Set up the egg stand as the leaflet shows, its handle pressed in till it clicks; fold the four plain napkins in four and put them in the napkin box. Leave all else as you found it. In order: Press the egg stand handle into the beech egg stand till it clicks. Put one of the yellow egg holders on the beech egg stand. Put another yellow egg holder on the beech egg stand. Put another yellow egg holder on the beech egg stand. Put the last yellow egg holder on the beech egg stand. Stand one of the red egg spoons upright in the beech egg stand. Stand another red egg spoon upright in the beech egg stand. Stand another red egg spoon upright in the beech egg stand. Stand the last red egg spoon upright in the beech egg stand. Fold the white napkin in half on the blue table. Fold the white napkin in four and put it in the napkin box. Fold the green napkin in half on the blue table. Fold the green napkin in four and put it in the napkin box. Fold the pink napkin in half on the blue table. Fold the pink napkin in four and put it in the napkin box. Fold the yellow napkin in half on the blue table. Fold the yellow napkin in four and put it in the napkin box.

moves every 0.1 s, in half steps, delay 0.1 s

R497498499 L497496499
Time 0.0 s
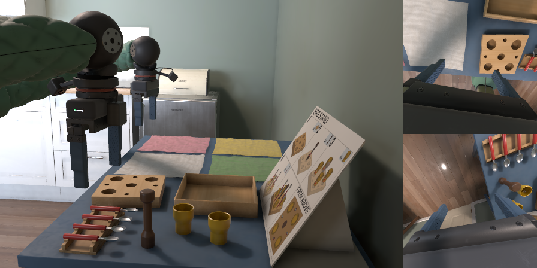C512 R461553401500600500521500598110e380514305 L461558543500600500479500402110e382523640

B500502500
B501508500
B502515500
L499500503 B503523500
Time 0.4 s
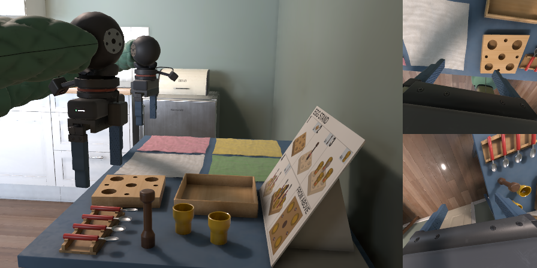C512 R462553403500600500521500598110e381514309 L461557546500600500479500402110e383523643

B504531500
B505538500
R498496501 B506543500
B506547500
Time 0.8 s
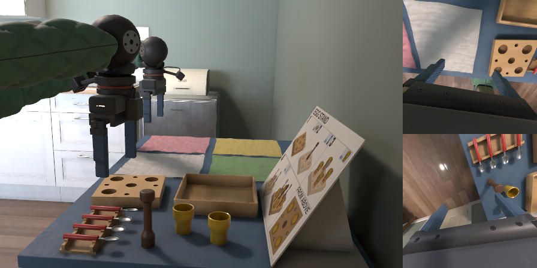C512 R468553418500600500521500598110e387514323 L467558561500600500479500402110e388523658

B507552500
B507556500
B508559501
B508560501
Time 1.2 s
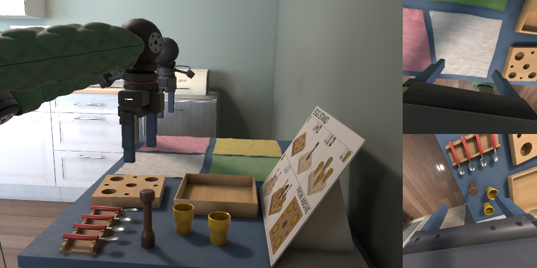C512 R476553441500600500521500598110e395514345 L475558583500600500479500402110e396523680

B508561501
B507558500
B507556500
B507553500
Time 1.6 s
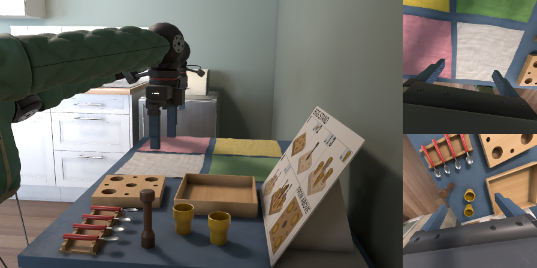C512 R484553465500600500521500598110e403514369 L483558607500600500479500402110e404523704

B506549500
B506544501
B505539501
B504532500
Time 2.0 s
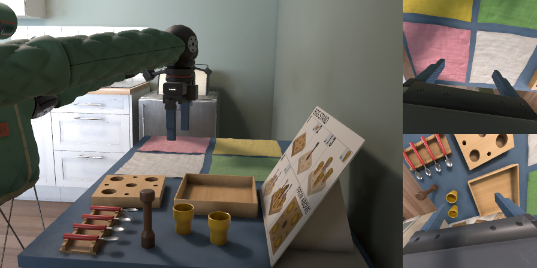C512 R491553484500600500521500598110e410515388 L490558626500600500479500402110e411523723

B503524500
B502517500
B501509500
hold
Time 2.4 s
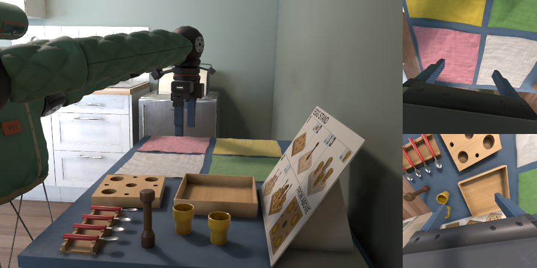C512 R494553491500600500521500598110e412515395 L492558634500600500479500402110e414522730

hold
hold
hold
hold
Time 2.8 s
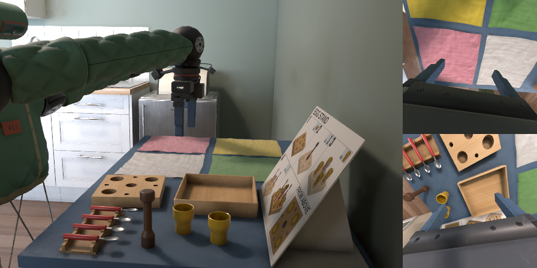C512 R494553491500600500521500598110e412514395 L492558633500600500479500402110e413523730

R495498491
R490500478500500500493
R484502459
R480506443500500500486
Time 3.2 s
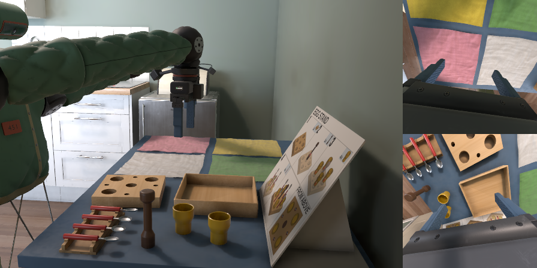C512 R492554485500600500521500598096e409516392 L492558633500600500479500402110e413523730

R475508429
R470508421500500500493e449518457
R469508419e448516460
R471508418500500500493e446520459
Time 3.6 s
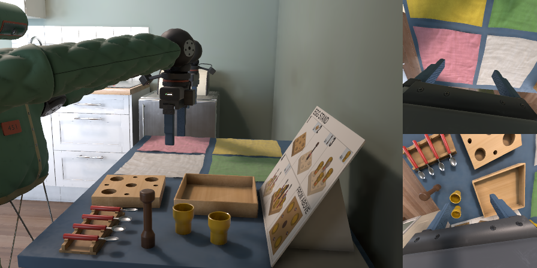C512 R486556468500600500521500598082e397519383 L492558633500600500479500402110e413523730

R469510419e448524463
R470510416500500500493e443522463
R471508418e446518468
R471508418500500500493e447520470
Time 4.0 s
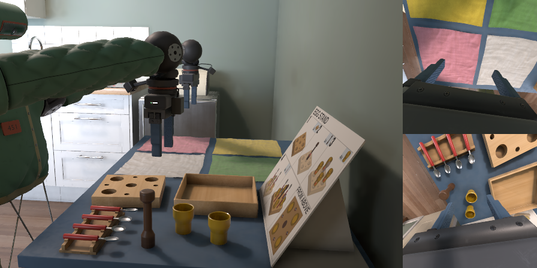C512 R481558453500600500521500598075e384523374 L492558633500600500479500402110e413523730

R473516426e452520474
R476528436500500500494
R485542456
R492548473
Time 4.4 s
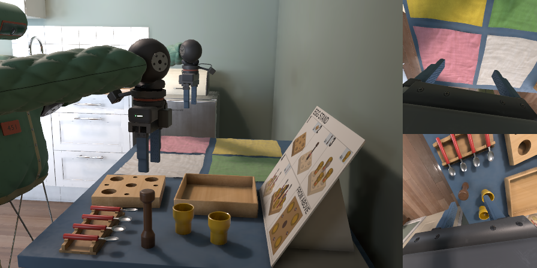C512 R476565439500600500521500598062e373528369 L492558633500600500479500402110e413523730

R495540487
R496524493
R496510497
R497500499499500498497
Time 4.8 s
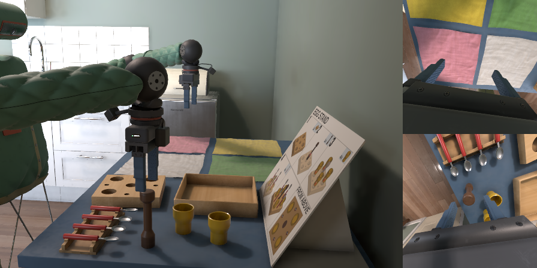C512 R476571437500600500521500598062e371531368 L492558633500600500479500402110e413523730

R498498501500500500497
R498498501500500500500
hold
hold
hold
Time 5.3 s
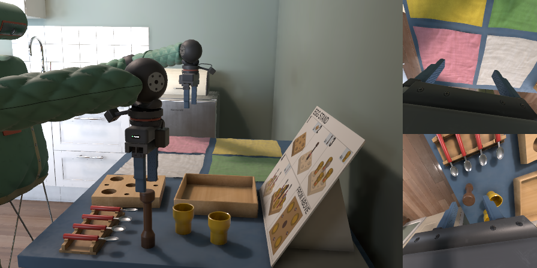C512 R476571437500600500521500598059e371531368 L492558633500600500479500402110e413523730

hold
R497496499
R497494499
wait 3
R497502499
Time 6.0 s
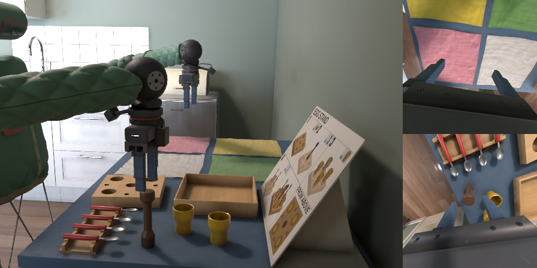C512 R476571437500600500521500598059e371531368 L492558633500600500479500402110e413523730

R497508499500500500497
R497516499
R499524498
R500532496500502500497
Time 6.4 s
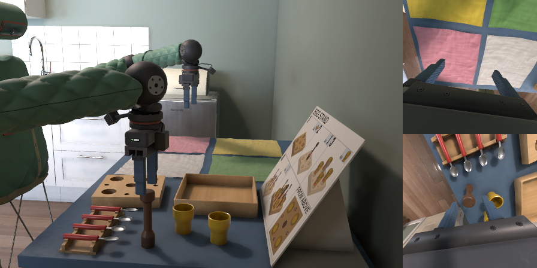C512 R476574437500600500521500598056e371532367 L492558633500600500479500402110e413523730

R500534496500502500495
R498532496e508508502
R498528496
R499520498
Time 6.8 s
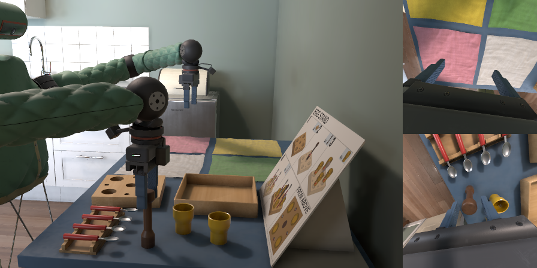C512 R476582437500600500522500598051e371534367 L492558633500600500479500402110e413523730

R497512499
R497502499
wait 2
R499498498500500500460
R499498498500500500460
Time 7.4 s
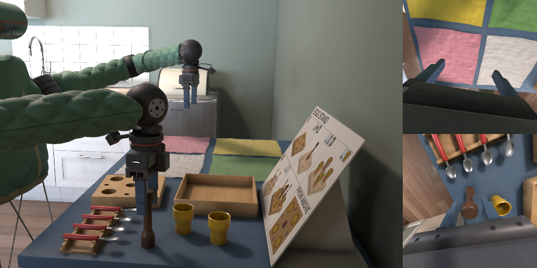C512 R476584437500600500522500598051e371535367 L492558633500600500479500402110e413523730

R497498499500500500460
R497498499502500499469
hold
R497498499500500500500
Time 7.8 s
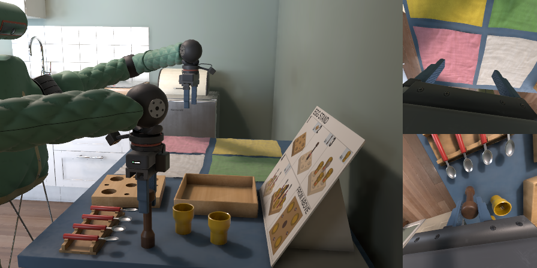C512 R476584436500600500522500598031e370535367 L492558633500600500479500402110e413523730

hold
hold
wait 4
R497488499
R497474499
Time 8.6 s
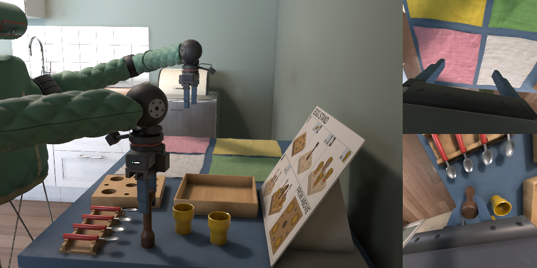C512 R476584436500600500522500598031e371535367 L492558633500600500479500402110e413523730

R500454500
R499438503
R494432515
R488438527e520472512
